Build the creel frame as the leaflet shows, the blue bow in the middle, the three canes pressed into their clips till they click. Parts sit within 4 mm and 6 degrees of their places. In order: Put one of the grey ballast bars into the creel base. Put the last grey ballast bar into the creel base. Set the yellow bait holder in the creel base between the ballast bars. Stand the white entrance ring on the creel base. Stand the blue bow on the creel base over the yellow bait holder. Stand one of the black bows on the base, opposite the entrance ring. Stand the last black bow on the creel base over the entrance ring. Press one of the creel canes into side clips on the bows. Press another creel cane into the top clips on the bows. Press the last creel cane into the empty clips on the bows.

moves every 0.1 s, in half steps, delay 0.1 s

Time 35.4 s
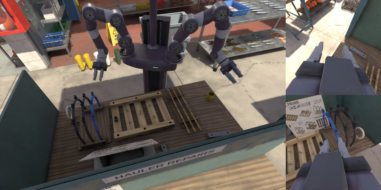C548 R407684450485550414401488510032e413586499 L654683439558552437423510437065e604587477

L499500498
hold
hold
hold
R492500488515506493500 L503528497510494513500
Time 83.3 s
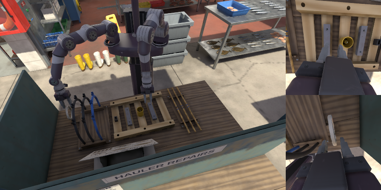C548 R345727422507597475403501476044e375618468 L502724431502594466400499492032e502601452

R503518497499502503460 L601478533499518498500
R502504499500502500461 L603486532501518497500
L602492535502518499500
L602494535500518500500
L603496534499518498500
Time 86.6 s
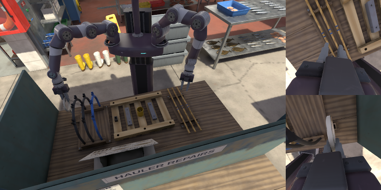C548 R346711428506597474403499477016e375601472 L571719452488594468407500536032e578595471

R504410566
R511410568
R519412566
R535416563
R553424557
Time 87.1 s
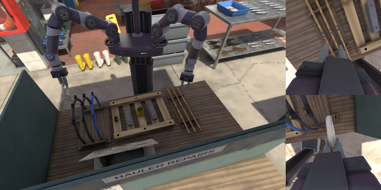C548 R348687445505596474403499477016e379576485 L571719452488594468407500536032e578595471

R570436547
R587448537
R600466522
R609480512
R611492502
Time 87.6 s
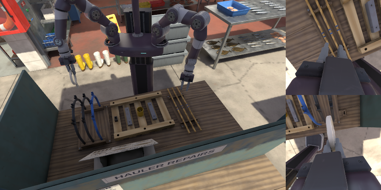C548 R368672456505597475403499477016e395558495 L571719453488594468407500536032e578595471

R609504494
R606514487
R603522480
R597532471
R589542464
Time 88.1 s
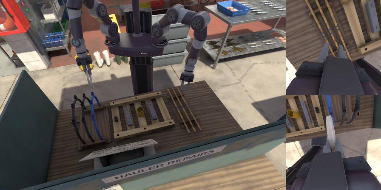C548 R398674453505597475403499477016e410554491 L571719452488594468407500536032e578595471

R581552456
R572560450
R560564444
R551568439
R544570438
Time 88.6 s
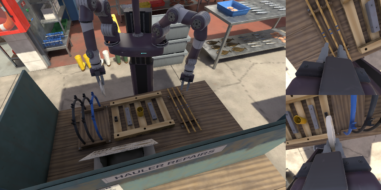C548 R419689440506597475403500477016e421568478 L571719452488594468407500536032e578595471

R542572437
R540572438
R538570443
R532562450
R526554460
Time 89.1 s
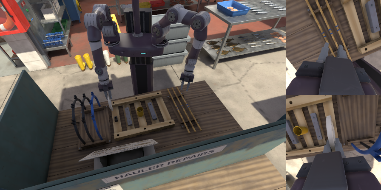C548 R430709423506597475403500476016e428588462 L571719452488594468407500536032e578595471

R516546473
R507536486
R503520497
hold
hold
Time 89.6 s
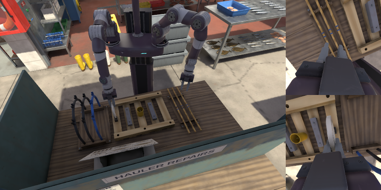C548 R434721417506597475403500476016e431600457 L571719452488594468407500536032e578595471

hold
R498500501
hold
hold
R496506502
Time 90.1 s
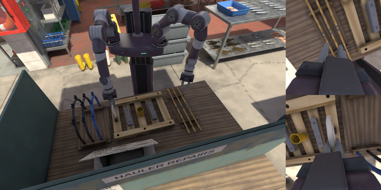C548 R434721417506597475403500476016e431600457 L571719452488594468407500536032e578595471

R495514498
R495512498
R496508502
R499508503
R499508503
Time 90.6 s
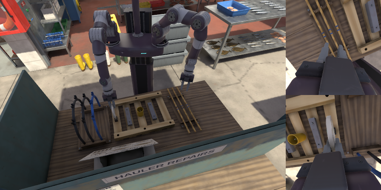C548 R434724416506597475403500476016e430603456 L571719452488594468407500536032e578595471

R499510503
R498508501
hold
hold
hold
hold
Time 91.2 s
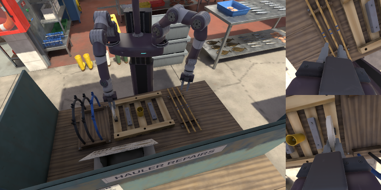C548 R434726416506597475403500476016e430605456 L571719452488594468407500536032e578595471

hold
R496500502
hold
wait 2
R499508503
R499518503
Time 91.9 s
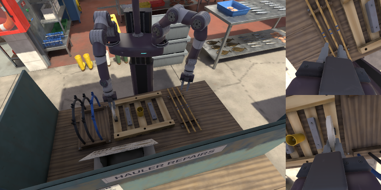C548 R433726416506597475403500476016e430606456 L571719452488594468407500536032e578595471

R498520501
R498514501
R497510503
R497506503
hold
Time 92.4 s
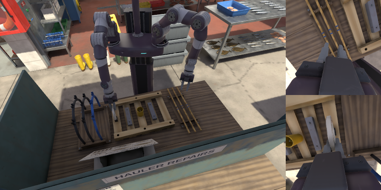C548 R433731416507596474403500476016e430610457 L571719452488594468407500536032e578595471

R498504501501500502500
hold
hold
R498504501500500500510
R498504501500500500504
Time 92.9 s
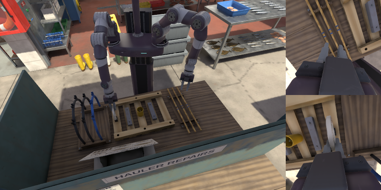C548 R433731416506596474403500476021e430610456 L571719453488594468407500536032e578595471

hold
hold
hold
hold
R498496505
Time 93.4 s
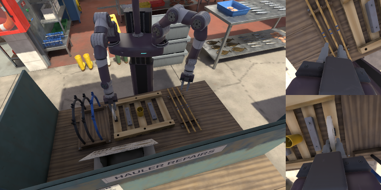C548 R433731416506596474403500476020e430611456 L571719452488594468407500536032e578595471

R497482508
R496462511
R495438518
R493418523
R487408519
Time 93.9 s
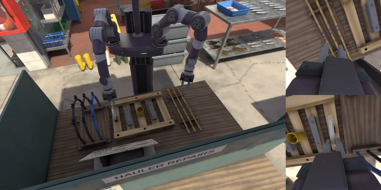C548 R433721419506596474403500476020e430603459 L571719452488594468407500536032e578595471

R478406510499500498528
R468408497497500499500
R463410486496500500500
R459410481495500498500
R459412481495500498500
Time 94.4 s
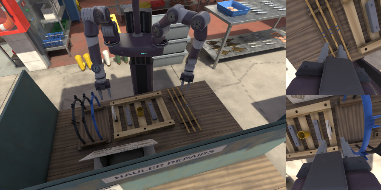C548 R426696418507595471403500476048e426579463 L571719452488594468407500536032e578595471

R456420481495500498500
R454432481495500498500
R458456484
R467478486497500499500
R481492491
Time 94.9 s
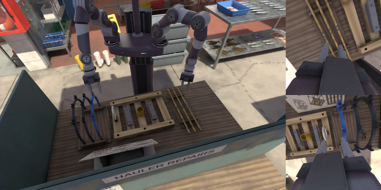C548 R415679413508594467403500476048e419566469 L571719453488594468407500536032e578595471

hold
R498498501
hold
hold
hold
R486510493500502500500
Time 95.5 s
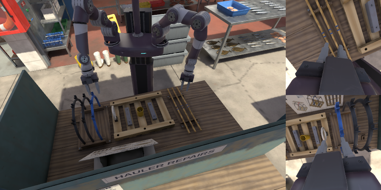C548 R413678412508594467403500476048e418566469 L571719452488594468407500536032e578595471

R475522479
R467538467
R467548462498502501500
R481558467
R494560477
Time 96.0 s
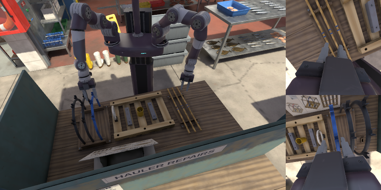C548 R407686405508594467403500477048e414575462 L571719452488594468407500536032e578595471

R501548484
R504532489
R503516497500500500500
hold
hold
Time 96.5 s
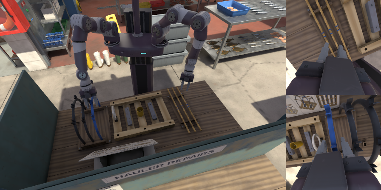C548 R407698400508594467403500477048e413585456 L571719452488594468407500536032e578595472

R499498503500500500460
R499498503500500500460
R499500503500500500467
hold
hold
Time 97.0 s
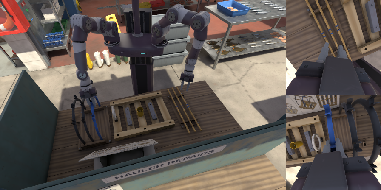C548 R407698400508594467403500477018e413585456 L571719452488594468407500536032e578595471

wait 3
R498480501
R499460503
R502448504
R509444505
R526452510
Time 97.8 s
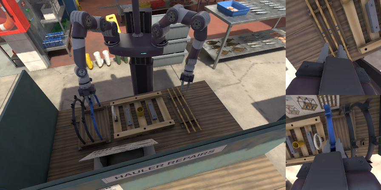C548 R407691400507594467403500477018e414580459 L571719452488594468407500536032e578595471

R544462515499500498500
R564466519
R579464523
R589462526
R592464528
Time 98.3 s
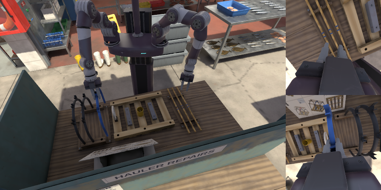C548 R421680404507594467403500477018e423570465 L571719452488594468407500536032e578595471

R597470529499498498500
R597478529
R597486529
R598494528
R598504528
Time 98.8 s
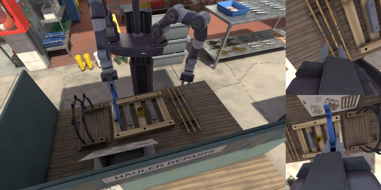C548 R447673411507594467403500477018e438563471 L571719452488594468407500536032e578595471

R599514530
R599520530501498497500
R595524529
R582528526
R565530523
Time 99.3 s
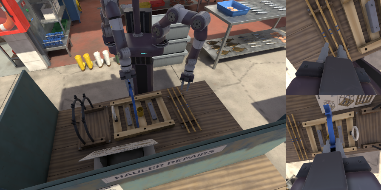C548 R474677418508594467403500477018e454565473 L571719452488594468407500536032e578595471

R541532517
R518530511
R503518507500498500500
hold
R499500503
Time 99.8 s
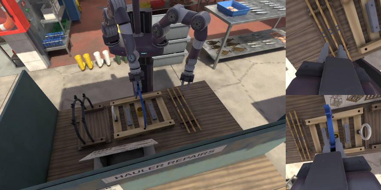C548 R484685421508594467403500476018e462571472 L571719452488594468407500536032e578595471

hold
hold
hold
hold
hold
R495498504
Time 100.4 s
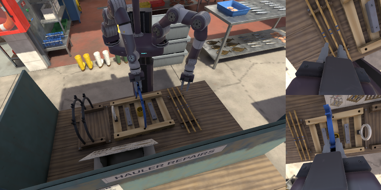C548 R484685420508594467403500476018e462571472 L571719452488594468407500536032e578595471

hold
hold
hold
R491502500500502500500
R486508498
R489512501
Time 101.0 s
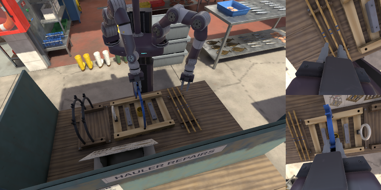C548 R483686420507594467403500477018e461571471 L571719452488594468407500536032e578595471

R495516502
R497520503
R499524503
R497528503
R497530503
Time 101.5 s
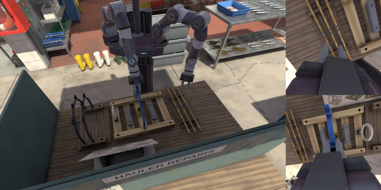C548 R482692420508594467403500477018e461576470 L571719452488594468407500536032e578595471

R497526503
R498520505
hold
R496506506
hold
hold
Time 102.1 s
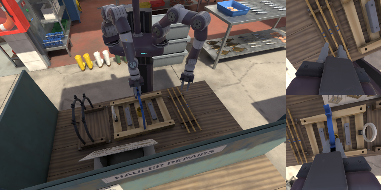C548 R483696420508594466403499477018e462581469 L571719452488594468407500536032e578595471

R494506507502500499510
R494506507502500499505
hold
hold
hold
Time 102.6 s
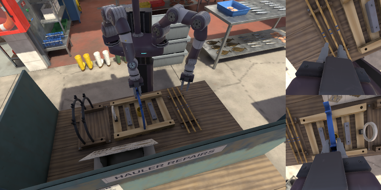C548 R482697420508594467403500477023e462582469 L571719452488594468407500536032e578595471

hold
R498488505
R496470511
R494446520
R492422530
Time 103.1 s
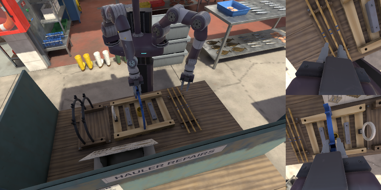C548 R482693421508594467403500477023e461579470 L571719452488594468407500536032e578595471

R484412533498500501500
R475414531
R453434517
R421472496
R409496484500500500525
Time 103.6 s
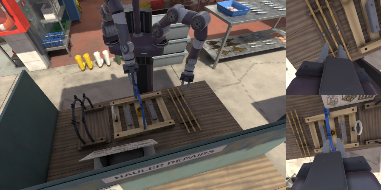C548 R474673427508594466403500477023e454560480 L571719453488594468407500536032e578595471

R415504482
R423502480
R428500482501500502500e462502484
R431500483e462508493
R430500486e459510497
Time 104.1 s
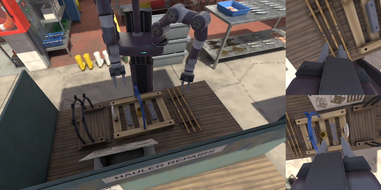C548 R454675423507594467403499477048e443559475 L571719452488594468407500536032e578595471

R422498483e452504491
R403508480500500500500
R395510477
R397510477
R398510478
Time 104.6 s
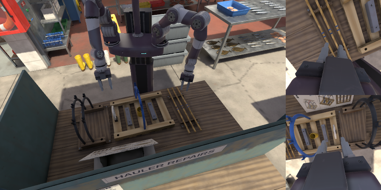C548 R431675417508594467403501477048e430561473 L571719452488594468407500536032e578595471

R399510480
R400508478
R402508479
R412506481
R436504485498498501500
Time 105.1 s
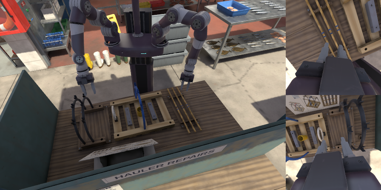C548 R404678410508594467403501477048e414567469 L571719452488594468407500536032e578595472

R461502491
R482500499
hold
hold
hold
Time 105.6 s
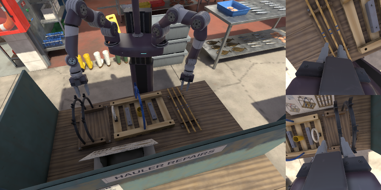C548 R397678409509594467403500476048e409570468 L571719452488594468407500536032e578595472

hold
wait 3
R501498502
hold
hold
R490512492
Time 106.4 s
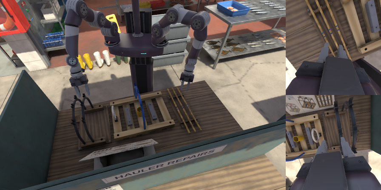C548 R397678408508594467403500476048e409570468 L571719452488594468407500536032e578595471

R480526480
R475542470
R475552465
R486560469
R496560476
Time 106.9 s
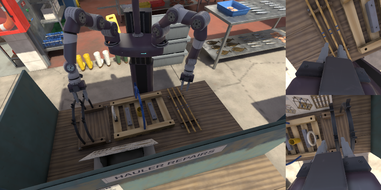C548 R393687402509594467403500476048e405579462 L571719452488594468407500536032e578595471

R501548484
R504532489
R503514497
hold
R499500503
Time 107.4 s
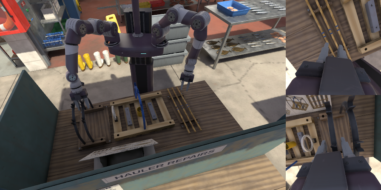C548 R393699397508594467403500476048e404590457 L571719452488594468407500536032e578595472

R499500503500500500460
R499498503500500500460
R499498503500500500466
hold
hold
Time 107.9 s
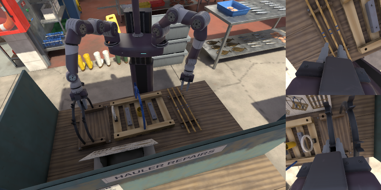C548 R393699397508594467403500476019e404590457 L571719452488594468407500536032e578595472

hold
R499478503
R501456502
R506444504
R512442508
R526448510
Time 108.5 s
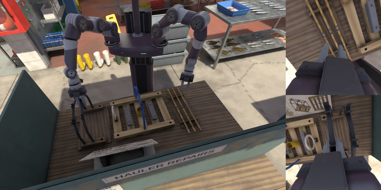C548 R393690398508594467403500476019e405584459 L571719452488594468407500536032e578595472

R543456513
R560454517
R574446521
R584442525
R590440525
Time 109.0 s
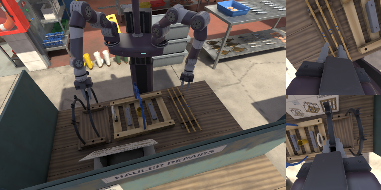C548 R409677402508594467403499476019e415572465 L571719452488594468407500536032e578595472

R590440525
R590440525
R590440525
R591440527
R591440527
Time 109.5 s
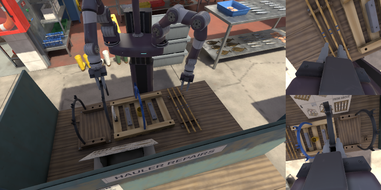C548 R433661408507594467403499476019e429559476 L571719452488594468407500536032e578595471

R593440526
R592440524
R590440525
R590440525
R591440527
